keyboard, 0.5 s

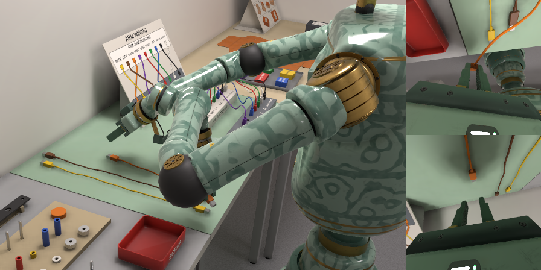R -205 653 1253, -65 70 28, -40 0 -92, 27. L 58 639 960, 24 94 -24, 72 -1 69, 15. Base. Camera 729, 3 45 89, 100 -7 0

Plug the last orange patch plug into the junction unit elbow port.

R> a4 f8 s7 L> x15
